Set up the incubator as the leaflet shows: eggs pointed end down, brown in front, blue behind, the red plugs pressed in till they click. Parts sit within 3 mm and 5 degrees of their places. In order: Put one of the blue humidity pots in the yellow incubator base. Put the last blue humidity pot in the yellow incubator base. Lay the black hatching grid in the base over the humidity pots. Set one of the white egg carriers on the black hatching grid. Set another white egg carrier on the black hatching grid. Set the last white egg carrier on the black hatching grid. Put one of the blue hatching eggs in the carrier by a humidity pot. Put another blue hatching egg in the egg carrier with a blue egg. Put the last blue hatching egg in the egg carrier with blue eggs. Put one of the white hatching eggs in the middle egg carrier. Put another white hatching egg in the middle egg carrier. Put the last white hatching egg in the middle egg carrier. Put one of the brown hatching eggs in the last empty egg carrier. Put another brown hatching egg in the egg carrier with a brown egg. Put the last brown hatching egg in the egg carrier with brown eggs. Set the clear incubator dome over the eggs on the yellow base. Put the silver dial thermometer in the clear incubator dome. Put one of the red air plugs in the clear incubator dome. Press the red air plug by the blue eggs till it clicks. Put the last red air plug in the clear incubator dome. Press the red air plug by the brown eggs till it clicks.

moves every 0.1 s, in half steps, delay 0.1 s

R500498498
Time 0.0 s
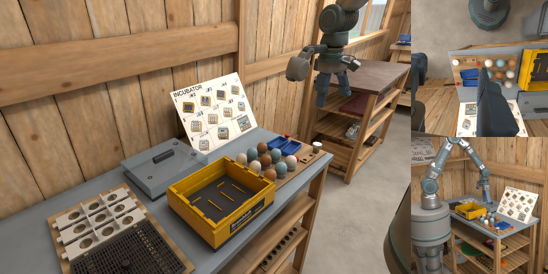C529 R590578435500600501407500463090e616443377

B501504500
B504515500
B509529500
B514543500
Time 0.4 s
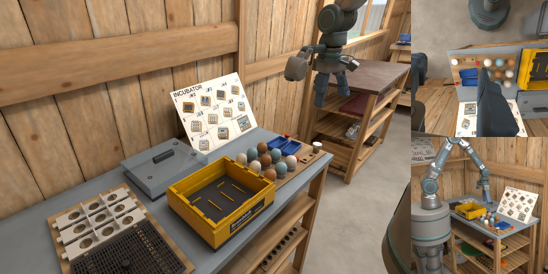C529 R588578435499600500407499463090e614443377

B517554500
B518560500
B518561500
B518558501
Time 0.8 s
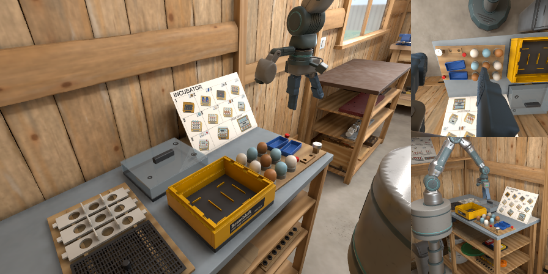C529 R564579433500600500407500463090e593443376

B516551501
B512539500
B507524500
R510496499
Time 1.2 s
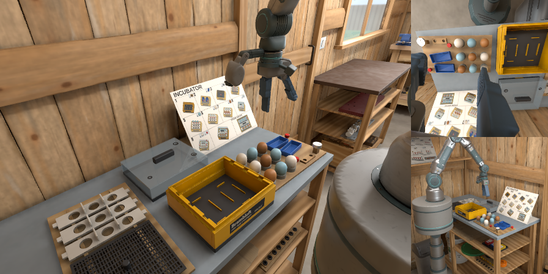C529 R544579431500600500407500462090e572443373

hold
hold
hold
hold
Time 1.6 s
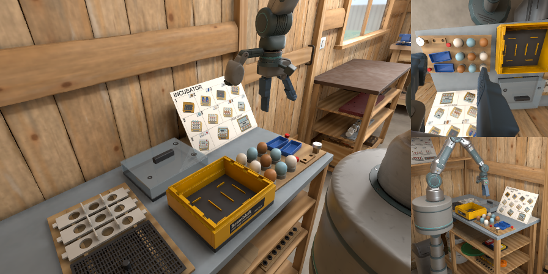C529 R544578431499600500407500463090e570443373

hold
hold
hold
R504490502500494500467
R508486507500488500500
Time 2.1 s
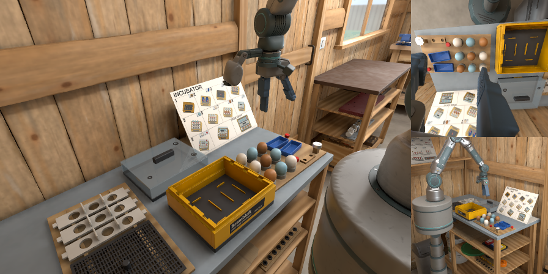C529 R544578431500600500407500462090e570443373

R513490515500478500500
R519502521500468500500
R522510528500460500500
R524514530500458500500
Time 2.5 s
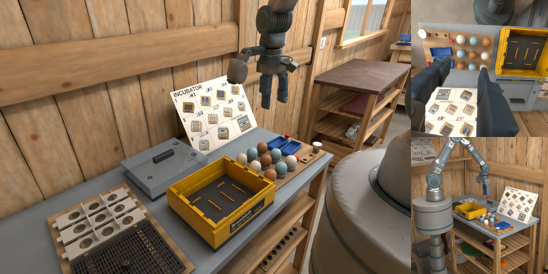C529 R546577434500600500414500450057e571443374

R524516530500460500500
R522514530500460500500
R522514528500460500500
R522514528502458500500
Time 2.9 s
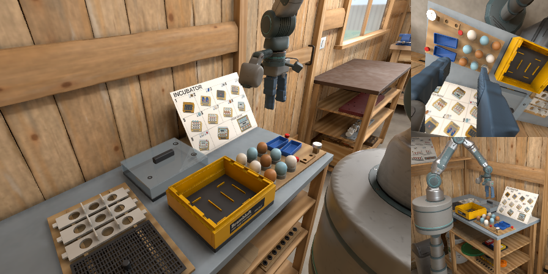C529 R550581441499600500431500427057e572446380

R522514528502458500500
R522514528500458500500
R522514528500460500500
R522516530502460500500
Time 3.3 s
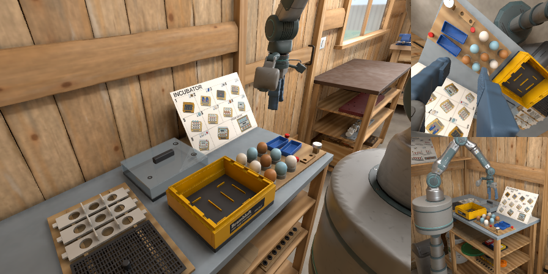C529 R555584446499600500456500410057e573449385

R522514530502460500500
R522514528500458498500
R522514528500458498500
R522516530502460500500
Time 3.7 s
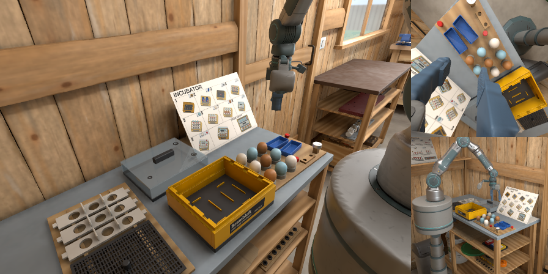C529 R559587453499600500483500402057e575453390

R522516528502460500500
R522514528500460500500
R522514528500458500500
R520514529502460500500
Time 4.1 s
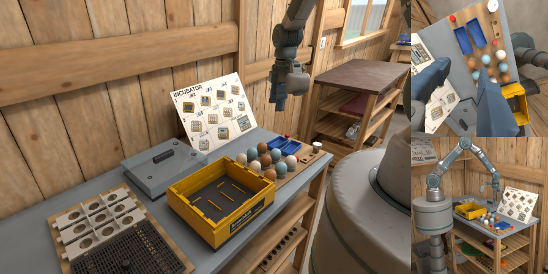C529 R564591459500600500511500401057e577457395

R522518528502460500500
R522522528500460500500
R520532527500460500500
R518542525502462500500
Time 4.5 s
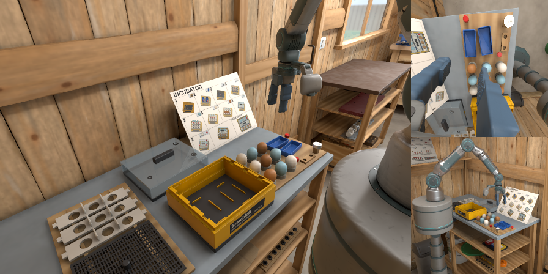C529 R568595465499600500539500408057e579462400

R517556521502468498500
R513566517502474498500
R507574511500484500500
R504578504502492500500
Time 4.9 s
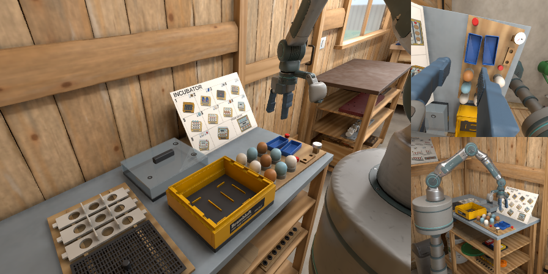C529 R572606470500600500559500420057e580470407

R502580498502498500500
R500580496
R498578496
R498574496
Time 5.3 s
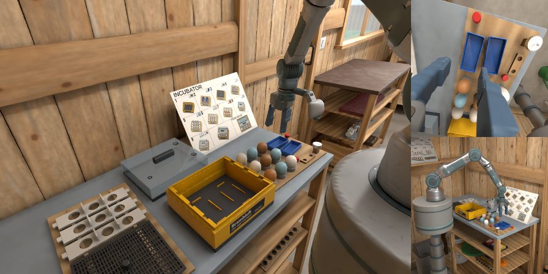C529 R572622471499600500562500422057e580481414

R498558498
R500536498
R500516498
hold
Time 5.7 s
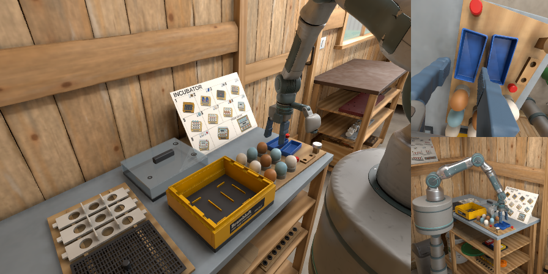C529 R572635471500600500562500422057e579491419

hold
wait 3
R498494496
hold
hold
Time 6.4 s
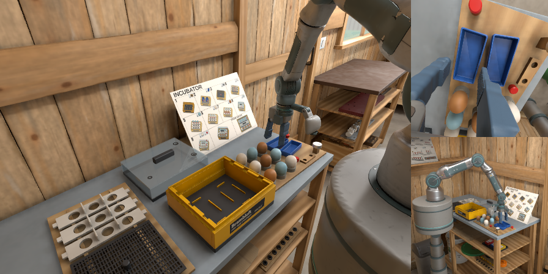C529 R572635471500600501562501422057e579491419

hold
R491498491
R483500487500498500500
R481504487
R485506491
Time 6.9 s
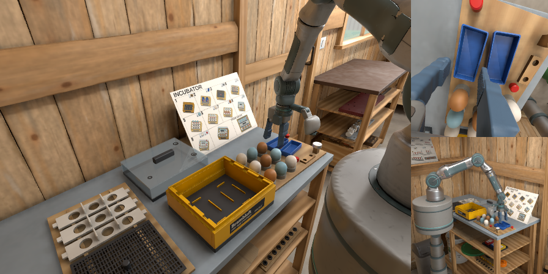C529 R571635470499600500562501422057e578491418

R490512493
R496518496
R498520498
R498518500
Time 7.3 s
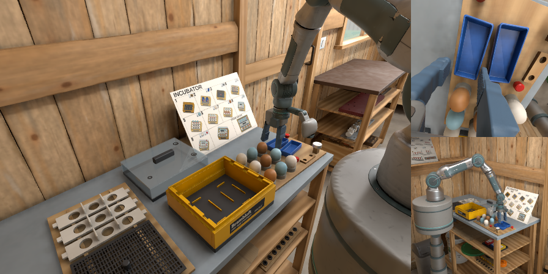C529 R569638469500600500563501422057e577493419

hold
R500502498
hold
R500498498500500500487
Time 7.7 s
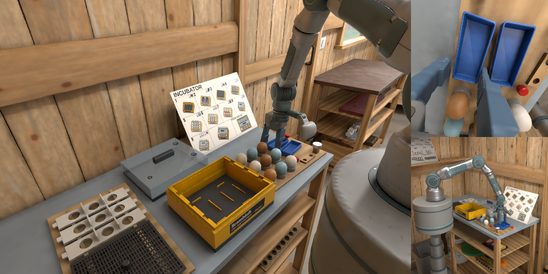C529 R568641469499600500563501422057e576495420

hold
hold
hold
hold
R500496498500500500494
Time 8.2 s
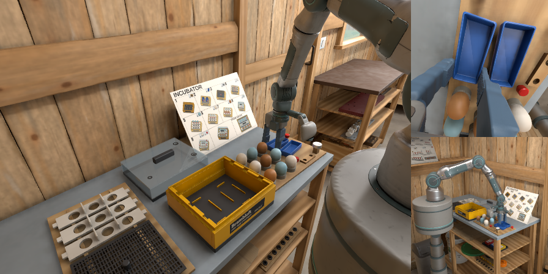C529 R568641469499600500563501422049e577495420

hold
hold
R498482498
R498462496
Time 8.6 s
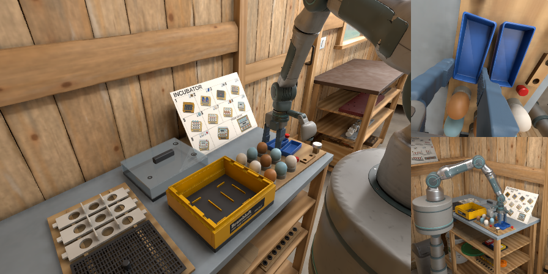C529 R569641469499600500563500422049e577495420

R496434494
R493418487500504500500
R476418474500512500500
R457432455500522500500
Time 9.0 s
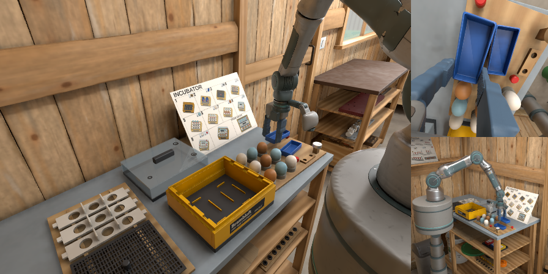C529 R568628468499600501561501421049e577486416

R438454436498530500500
R429470427498536500500
R423484422498540502500
R421488420500542502500
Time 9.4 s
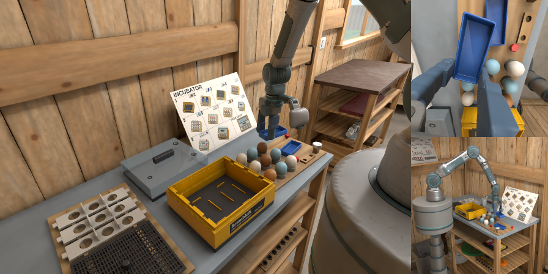C529 R555620456500600501543501410049e570475408

R424490418500540502500
R423490420498540500500
R423490420498540500500
R423492422498540502500
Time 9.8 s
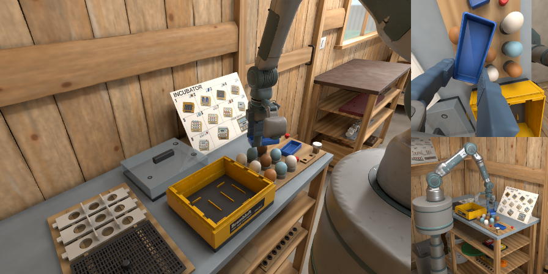C529 R539618440499600501515501401049e559470401

R425492421500540502500
R425490421500542502500
R423490422500540502500
R425492421498540502500
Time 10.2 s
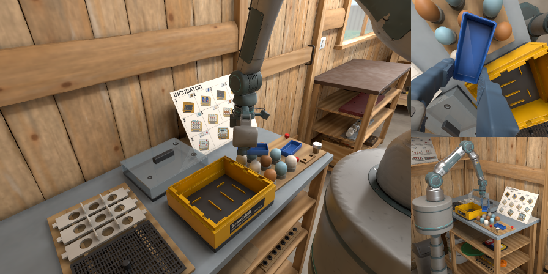C529 R524617425499600501487501401049e548466392

R425492423498540502500
R425490423498542500500
R425490423500542500500
R425490423500540502500
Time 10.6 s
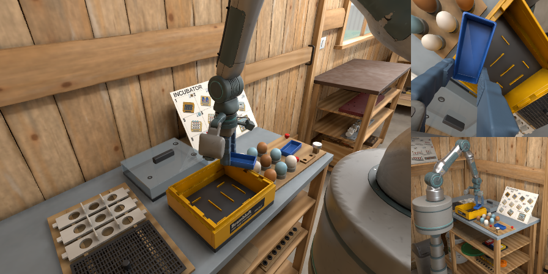C529 R508616410499600501459500409049e537465383

R425492423500540502500
R427494425498540502500
R433508429498538502500
R442524438498532502500
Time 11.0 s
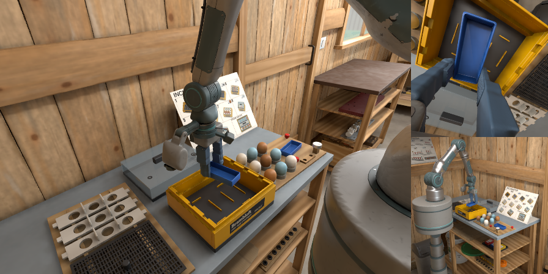C529 R492615394499600501436500423049e528465372

R457544455500524502500
R476558472500514502500
R491566487500506502500
R498566496500502502500
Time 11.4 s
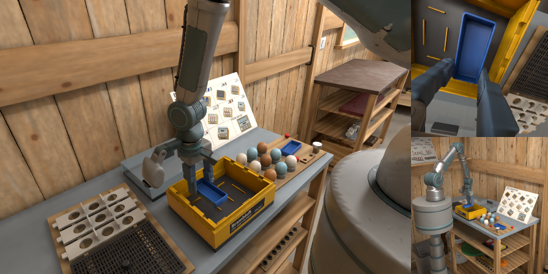C529 R484625386499600501425500434049e519472367

R500552498
R502534498
R502514498
hold
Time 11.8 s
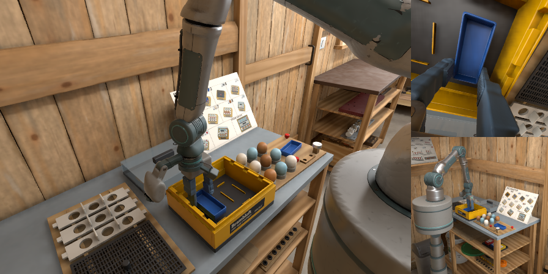C529 R484635386498600501425499434049e513480370

hold
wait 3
R504498500
R506498500
hold
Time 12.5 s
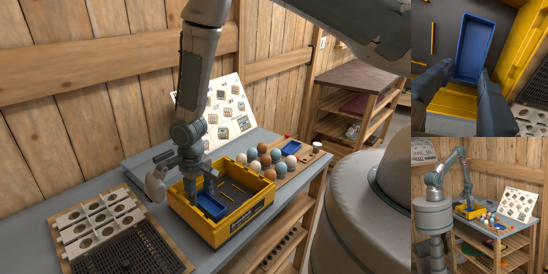C529 R484635386498600501425499434049e513481370

hold
R502496500
hold
R500496498
R498498496500502498500
R498500496502502498500
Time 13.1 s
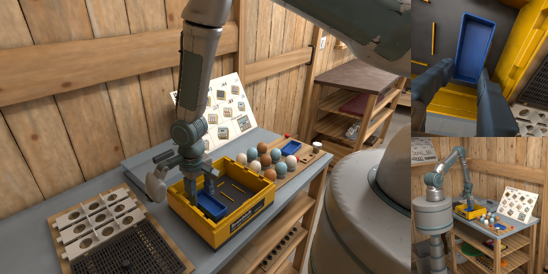C529 R484635386498600501425499434049e513481370

R500502498
R502504498
R504508498
R502510498
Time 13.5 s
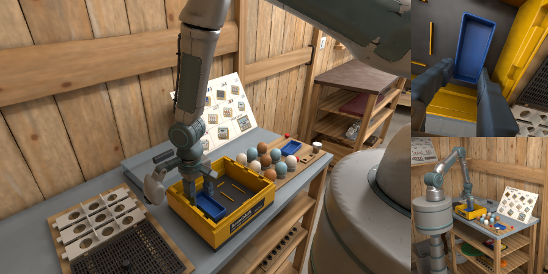C529 R483636386499600501424500435049e512482369

R502510500
R502506500
hold
hold
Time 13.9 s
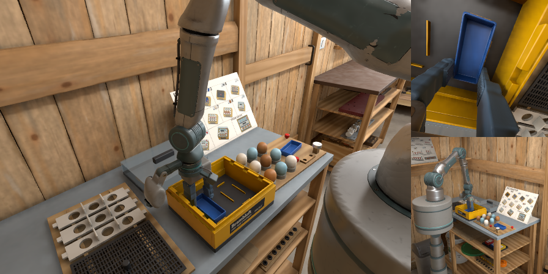C529 R483638386499600501424500435049e511484370

R502498498500500500510
R502498498500500500508
hold
hold
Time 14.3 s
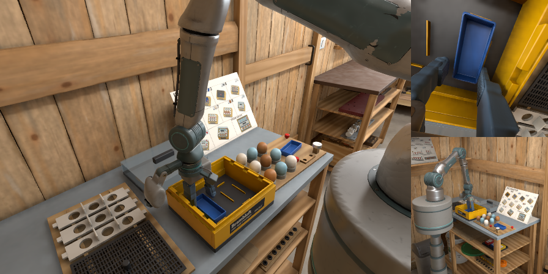C529 R483638386499600501424500435059e511484370

hold
hold
R500498496
hold
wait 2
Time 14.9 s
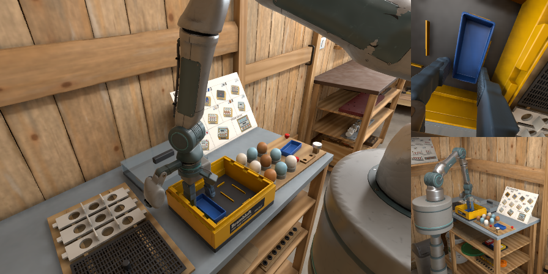C529 R483638386499600501424500435057e511484370

R502482500
R502464500
R502440500
R506426500
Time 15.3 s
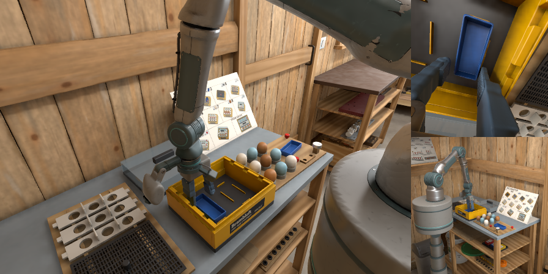C529 R483634386499600501424500435057e512482369

R512420507500504500500
R523426518500508500500
R544444537500518500500
R562462554500526500500
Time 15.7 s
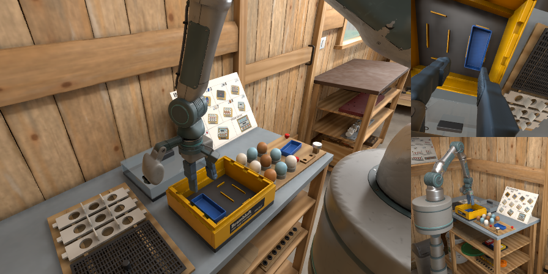C529 R485621387499600502423500437057e520470367

R577482570500532500500
R583496576500536500500
R585504576500538500500
R587506576500536500500
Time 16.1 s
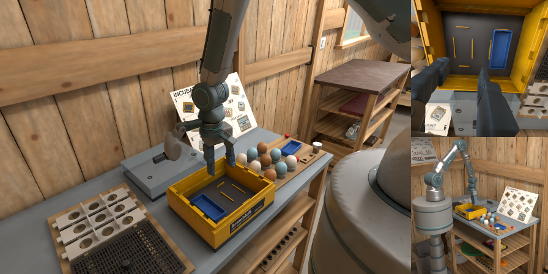C529 R501617402499600501410499457057e530465375

R587506578500536500500
R587506578500536498500
R585506578500538498500
R585506576502536498500
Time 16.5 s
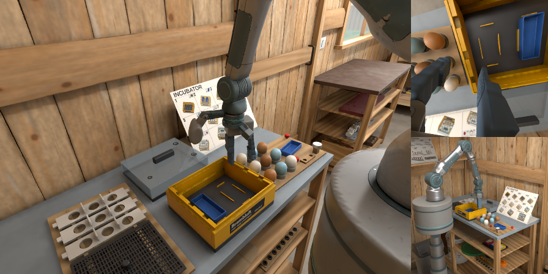C529 R518618418499600501402499481057e540466387

R587506578502536500500
R587506578502536500500
R587506578500538500500
R585506578500538498500
